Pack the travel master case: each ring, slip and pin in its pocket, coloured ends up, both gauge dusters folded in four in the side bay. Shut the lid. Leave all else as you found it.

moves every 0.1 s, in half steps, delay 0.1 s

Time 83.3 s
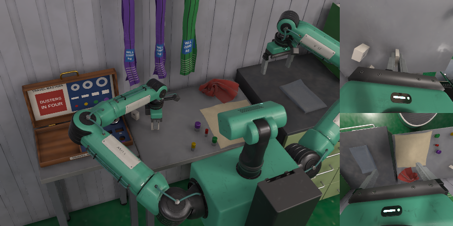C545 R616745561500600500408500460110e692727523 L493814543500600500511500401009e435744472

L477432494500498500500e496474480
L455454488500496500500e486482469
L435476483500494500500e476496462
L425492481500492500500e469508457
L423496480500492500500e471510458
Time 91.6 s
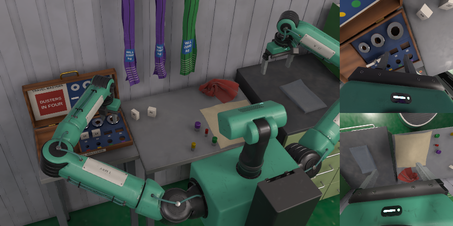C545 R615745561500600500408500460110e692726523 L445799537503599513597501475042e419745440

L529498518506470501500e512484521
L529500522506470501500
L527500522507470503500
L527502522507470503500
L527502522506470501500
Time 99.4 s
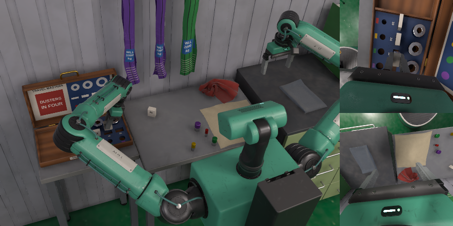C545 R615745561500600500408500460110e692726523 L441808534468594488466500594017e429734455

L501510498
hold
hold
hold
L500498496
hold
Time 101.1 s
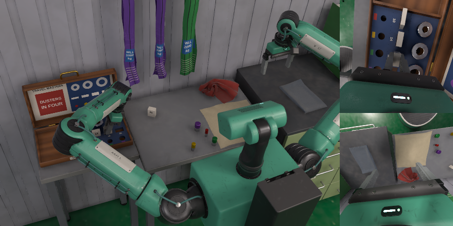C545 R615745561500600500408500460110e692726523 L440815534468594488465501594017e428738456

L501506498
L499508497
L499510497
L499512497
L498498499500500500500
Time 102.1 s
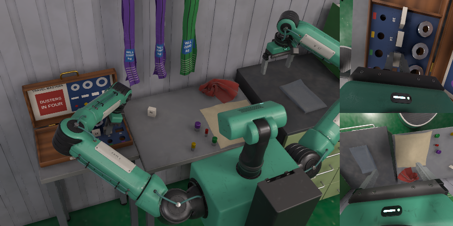C545 R615745561500600500408500460110e692726523 L440815534468594488465500594017e428738456

L501500498500500500510
L499500497500500500508
hold
hold
L501498498
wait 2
L503490499
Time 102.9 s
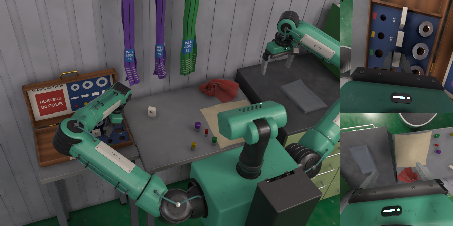C545 R615745561500600500408500460110e692726523 L440815534468594488465500594025e427738456

L508478502
L516460503
L525446507500504500505
L542450515500512500500
L558462522500518500508e527476528
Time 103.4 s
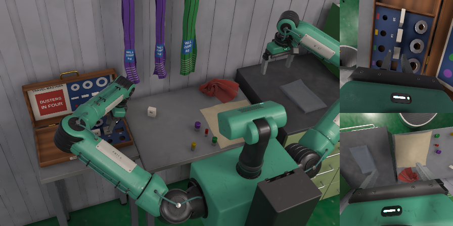C545 R615745561500600500408500460110e692726523 L445806535468594489467500595030e429736456

L569476527500524500500e532480537
L573486527500526500505e531488538
L571494526501528498500e530494540
L571494528501528498504e530494540
L571496533500528500500e534496545
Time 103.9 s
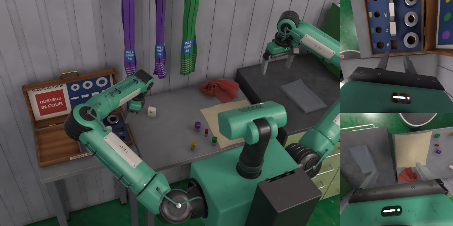C545 R616745561500600500408500460110e692726523 L463802543466594497490500600046e436731465

L567498540500526500500e539500549
L563502549501524498500e540508552
L560506552501522498500e542510552
L558510556500522500500e545514554
L555510557500522500500e546516552
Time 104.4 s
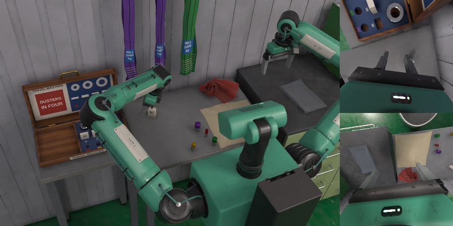C545 R616745561500600500408500460110e692726523 L481802556466594504513500599046e447731477

L545524554501520498500e542522548
L533536548503518499500e533528542
L509550528
L490554513
L483544503
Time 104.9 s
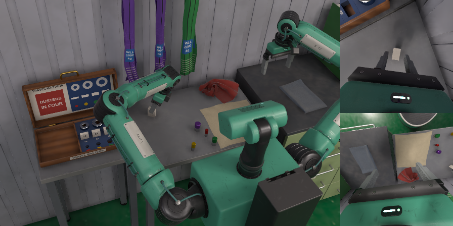C545 R616745561500600500408500460110e692726523 L489812568467594509527500596046e456737489

L489526499500502500500
L495510497
hold
hold
L499498497500500500460
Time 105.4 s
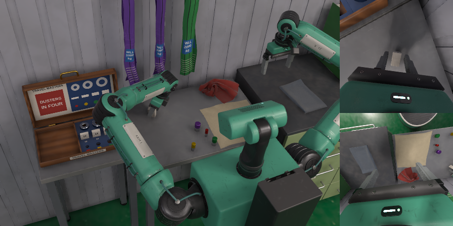C545 R616745561500600500408500460110e692726523 L487817569467594509528500596046e455741490

L499498497500500500460
L501498498500500500462
hold
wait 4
L502490496
L506478496
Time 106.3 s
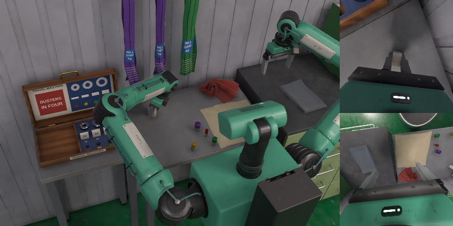C545 R616745561500600500408500460110e692726523 L487817569467594509528501596021e455741490

L511458494
L514442489502498501500e508472493
L501442474503490499500e499464482
L482452458500482500500
L462468449500476500500
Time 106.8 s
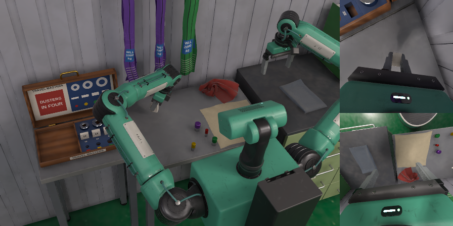C545 R616745561500600500408500460110e692726523 L490807566467594509525500597021e455735487

L455484446500472500500
L450490446500472500500
L450492446500472500500
L446494451500472500500e468494463
L440496454500472500500e468496463
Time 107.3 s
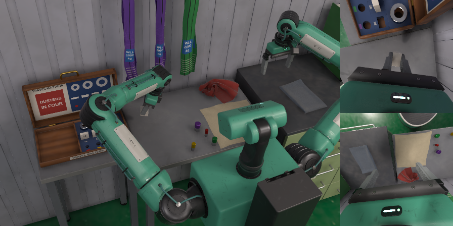C545 R616745561500600500408500460110e692726523 L478803553466594501501499600021e446731477

L433498458500474500500e468502463
L430502461500474500500e468508465
L429502463500472500500e469508466
L433504464500474500500
L449520472500480500500
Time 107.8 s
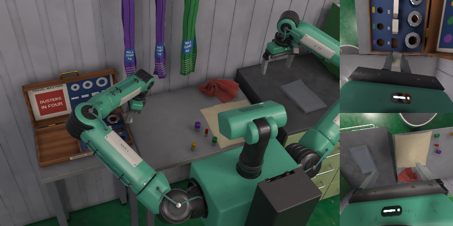C545 R615745561500600500408500460110e692726523 L460803542467594492475500597021e437731466

L468536483499488502500
L485536491499494502500
L497524497
L501510498
hold
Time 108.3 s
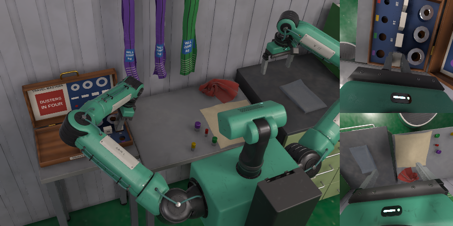C545 R615745561500600500408500460110e692726523 L452811538468594488465500594021e432736463

hold
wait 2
L503498499
hold
hold
L501500498
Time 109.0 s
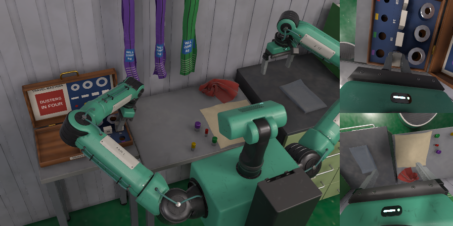C545 R615745561500600500408500460110e692726523 L453811538468594488465500594021e432736463

L501502498
L499504497
L499504497
L501506498
L501508498
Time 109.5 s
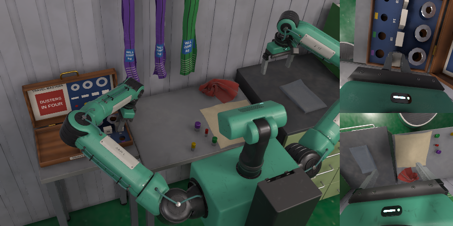C545 R615745561500600500408500460110e692726523 L453813538468594488465500594021e432736463

L501508498
L501506498
L501506498
L501506498
L501506498e504500506
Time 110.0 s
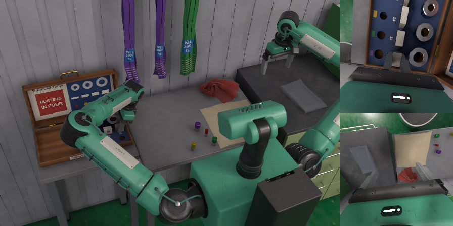C545 R615745561500600500408500460110e692726523 L452815538468594488465500594021e432738464

L501510498e504500506
hold
L500498500500500500500
hold
L501498498
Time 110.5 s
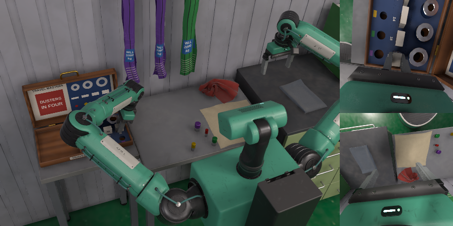C545 R615745561500600500408500460110e692726523 L452815538468594489465499594021e433737464

hold
hold
hold
L501500498498500499510
L502500496498500499508
hold
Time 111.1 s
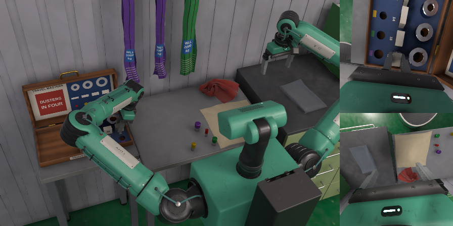C545 R615745561500600500408500460110e692726523 L452815538468594488465500594025e433737464

L499498497
hold
hold
L501496498
L503488499
L508478502
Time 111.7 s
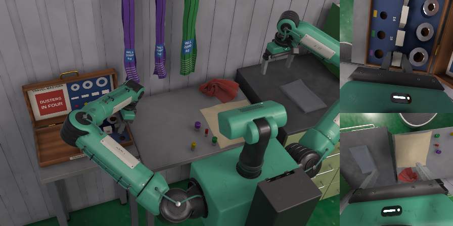C545 R615745561500600500408500460110e692726523 L453815538468594488465500594029e433737464

L516458503
L526442505501504498500
L542448504500512496500
L555464501498522495503
L563482498496528494500e517488515
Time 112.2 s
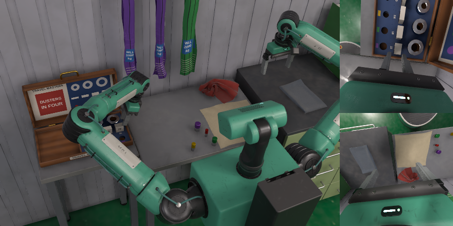C545 R616745561500600500408500460110e692726523 L460804540469594490471501596029e435733464

L563494498496528494500e517492517
L561498497497528492500e514498517
L561500497497530492500e511502518
L559500496497530492500e513500519
L560500495497530492500
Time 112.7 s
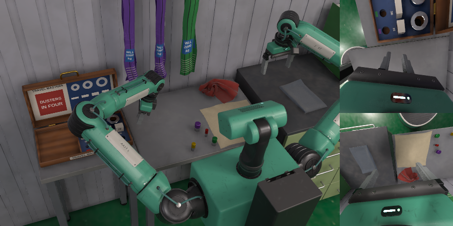C545 R616745561500600500408500460110e692726523 L477802540472596495499505600032e439731468

L562500495496530494500
L561500497496530494503
L561498497497528492500
L562498495497528492500
L560498495497530492500
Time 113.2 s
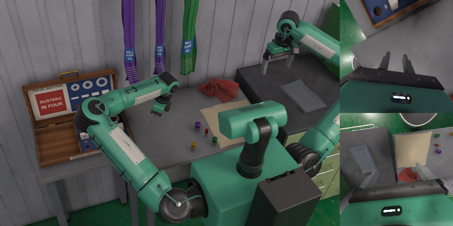C545 R616745561500600500408500460110e692726523 L494802540478597499526507596035e443731474

L560500495497530492500e520502523
L559500496497530492500e524502524
L561498497497530492500
L562498495497530492503
L560498495497528492500
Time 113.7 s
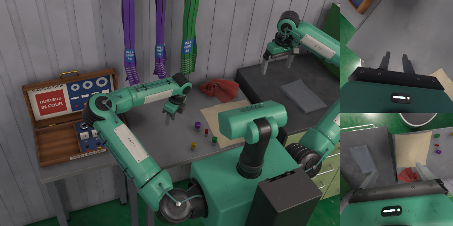C545 R616745561500600500408500460110e692726523 L511803539484599501553507585035e448732480

L560500495497528492500
L562500495499530493500
L560498495499530493500e528506526
L560498495497530492500e530504525
L560498495497530492500
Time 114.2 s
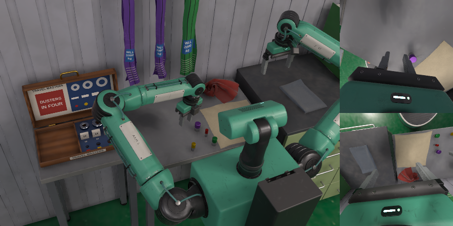C545 R616745561500600500408500460110e692726523 L527803539491600503574505567038e454734486

L560498495496528494503
L562498495496528494500
L560502495497530492500
L556514493497528492500
L551532495499524493500
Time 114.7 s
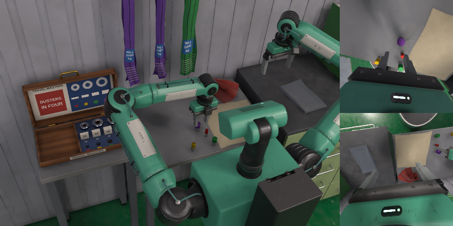C545 R616745561500600500408500460110e692726523 L544803538498600501590502543041e463737494

L533550495500516496500
L512562497e509532518
L502550496e504522511
L497532497500500500500e502514505
L499512497e501508503
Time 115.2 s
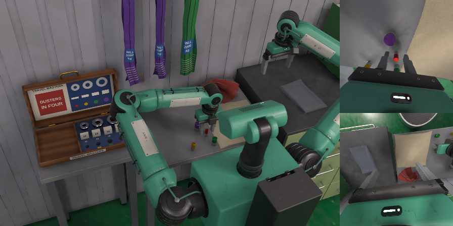C545 R615745561500600500408500460110e692726523 L550816537500600500594500535041e467744499

L499502497
hold
L497500497500500500460
L498498499500500500460
L498498499500500500468
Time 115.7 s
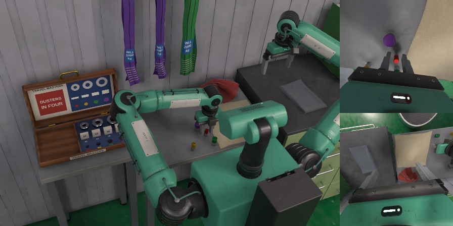C545 R616745561500600500408500460110e692726523 L550818537500600500594500534020e467745499

hold
hold
hold
L499488497
L499472497
L499450497
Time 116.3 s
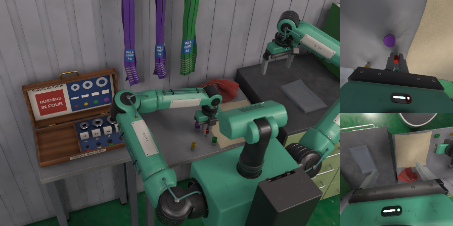C545 R616745561500600500408500460110e692726523 L550817538500600500594500534012e467745499

L495432497
L475430493
L450440488
L425466485e442486458
L411488483e433498454
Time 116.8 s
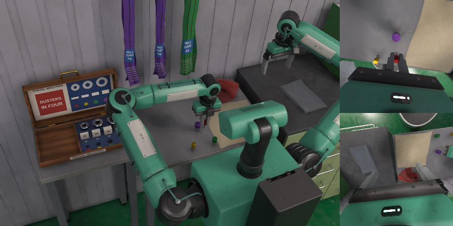C545 R616745561500600500408500460110e692726523 L544802536500600500594500534012e462738494

L407498481e431508450
L409498482e433512449
L409498482e437512446
L407498481e438512443
L407498481e441514442
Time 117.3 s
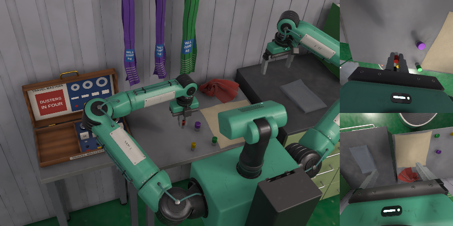C545 R616745561500600500408500460110e692726523 L520800532500600500594500534012e444739480

L409498482e446512440
L409500482
L409498482
L407498481
L407500481
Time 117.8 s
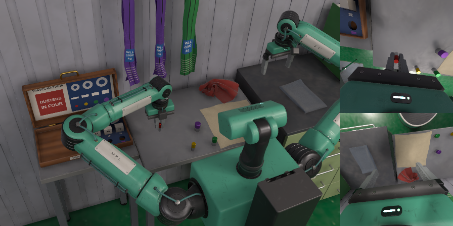C545 R616745561500600500408500460110e692726523 L496800528500600500594500534012e429743462

L409500482e466516440
L409498482e470512440
L409496482e472514441
L409498482500500500500e475520444
L409500482e479518446
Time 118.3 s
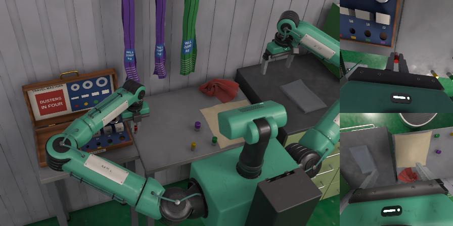C545 R615745561500600500408500460110e692726523 L471800523500600500594500534012e420748445

L409500482e483516450
L409496482e486514454
L409496482e487516457
L409498482e490514460
L411500483e492512465
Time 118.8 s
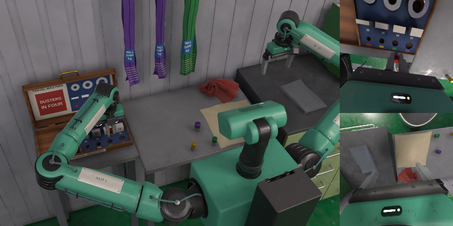C545 R615745561500600500408500460110e692726523 L446800518501600500594500534012e415752431

L411502483e493514468
L415508483e495512473
L440532487
L468552494
L490550498
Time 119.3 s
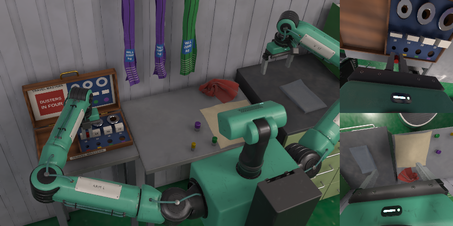C545 R615745561500600500408500460110e692726523 L424803514501600500594500534012e413756422

L499532497
hold
L503502499
L503498499
hold
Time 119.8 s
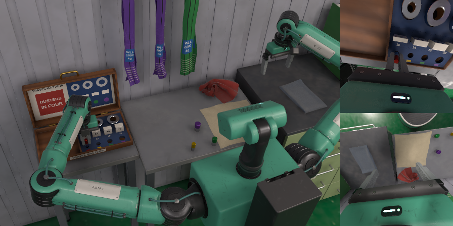C545 R615745561500600500408500460110e692726523 L422811514500600500594500534012e413759421

hold
hold
hold
L503498499
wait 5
L498498499
L498500499
L501502498
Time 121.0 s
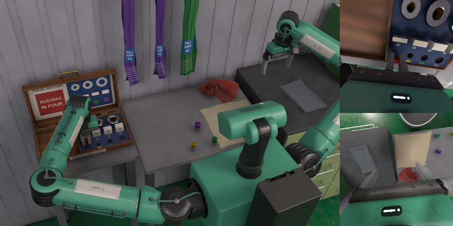C545 R615745561500600500408500460110e692726523 L422811514500600500594500534012e413759422

L503502499
L501504498
L501506498
L501508498
L501508498
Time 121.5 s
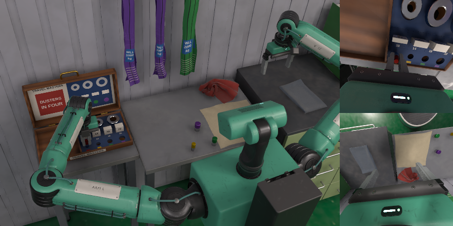C545 R615745561500600500408500460110e692726523 L422813514500600500594500534012e413760422

L501506498
L501506498
L501508498
L501508498
L501510498
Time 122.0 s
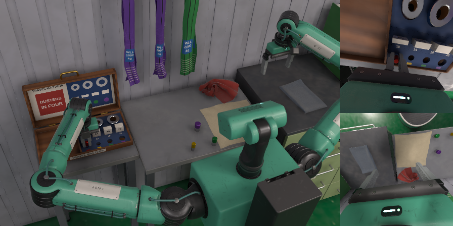C545 R615745561500600500408500460110e692726523 L422815514500600500594500534012e413760422

L501514498
L500500500
L501500498
hold
hold
hold
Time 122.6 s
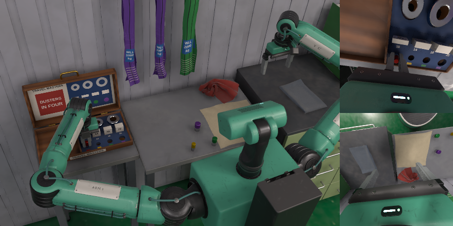C545 R615745561500600500408500460110e692726523 L422815514500600500594500534012e413761422

hold
L501500498500500500510
L501500498500500500508
hold
hold
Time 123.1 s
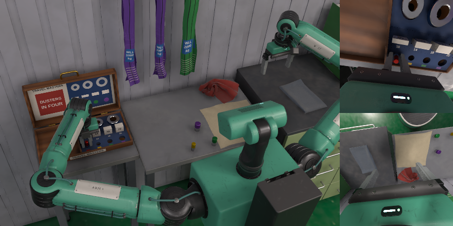C545 R615745561500600500408500460110e692726523 L422815514500600500594500534020e413761422

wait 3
L501486498
L503472499
L507450499
L518438499500500500503
L547450500
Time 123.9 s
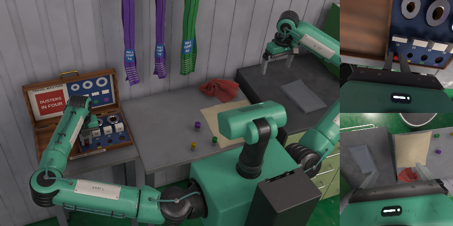C545 R615745561500600500408500460110e692726523 L423810514500600500594500534020e413759422

L577472500e504482515
L592488501e505482522
L595496500500500500505e506486529
L595498500
L592498501
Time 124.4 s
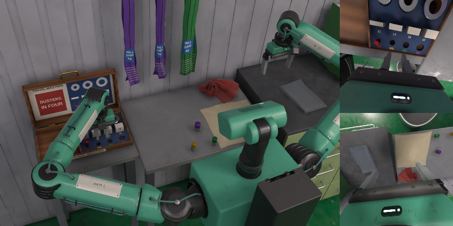C545 R615745561500600500408500460110e692726523 L442803515500600500594500534028e414755426

L592498501
L595498500501500498504
L595498500e517480550
L595500500e519476553
L595498500500500500500
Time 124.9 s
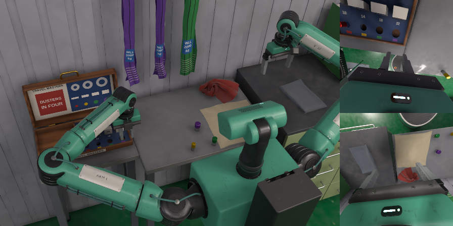C545 R615745561500600500408500460110e692726523 L467803515500600500594500534032e417751437

L593498499500500500505
L592500501
L593500499
L593498499e538478566
L595498500501500498504e545478569
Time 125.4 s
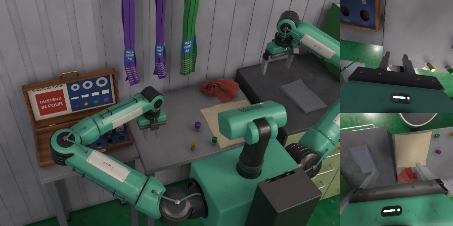C545 R615745561500600500408500460110e692726523 L493803516500600500594500535037e424746454

L595498500e548480568
L593498499e552482568
L592498501e557482568
L590502500500500500504
L587512498
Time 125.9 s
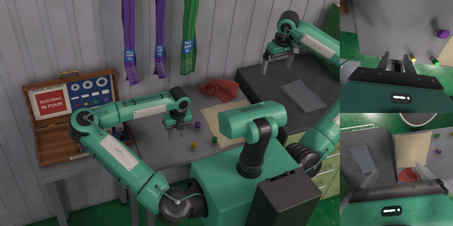C545 R616745561500600500408500460110e692726523 L518803517500600500594500535041e437740472

L578528499
L549550499
L519564498
L502554496e503526512
L499532497e499516506
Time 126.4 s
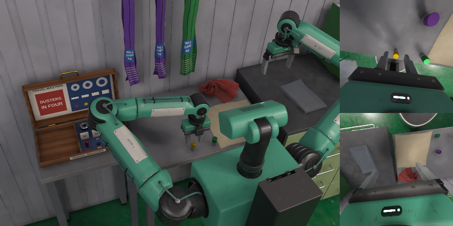C545 R616745561500600500408500460110e692726523 L535813517499600500594501535045e449743486

L499512497e499508502
Le500502500
L499498497
L499498497500500500460
L499500497500500500460
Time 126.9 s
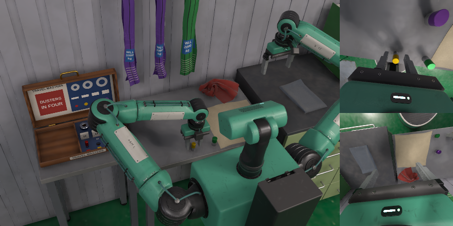C545 R616745561500600500408500460110e692726523 L535817517500600500594500535045e449744487

L498500499500500500462
hold
L499498497
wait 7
L496498498
hold
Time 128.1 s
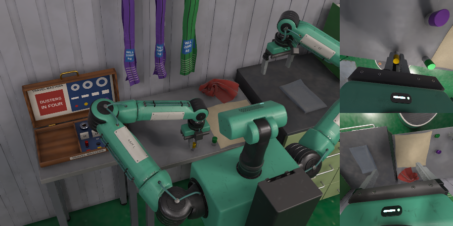C545 R616745561500600500408500460110e692726523 L535817517500600500594500535016e449745487

hold
hold
L501488498
L501474498
L499450497
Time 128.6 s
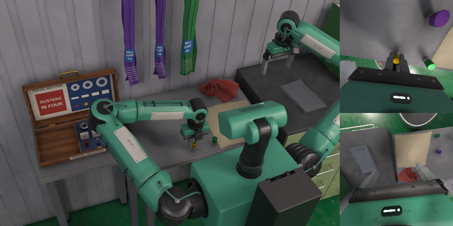C545 R616745561500600500408500460110e692726523 L534817517500600500594500535016e449744487

L493432497
L470430497
L445442499
L423466500e446498444
L410488500e442510440
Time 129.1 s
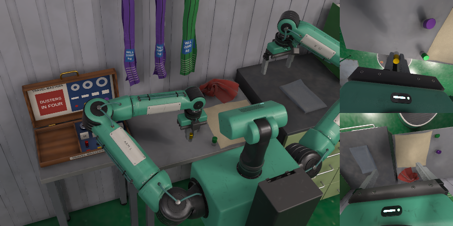C545 R616745561500600500408500460110e692726523 L529801517500600500594500534016e444738479

L405498500e441518437
L405500500500500500500e445520437
L406500498e449520434
L406500498
L405500500
